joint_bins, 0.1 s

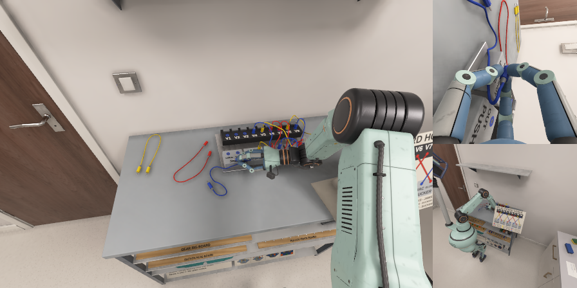R joints 20 47 103 80 78 -119, 501 56 927, 25 92 -30, 65 7 76, 8, tips 0 -11 147, 11 6 146, -11 8 147. Torso joints 274. Base. Camera 52 202 1523, 67 -7 -74, -10 -99 0

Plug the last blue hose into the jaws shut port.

125 127 114 107 132 161 0 128 128 128 127 127 128 128 128 127 128 128 128 128
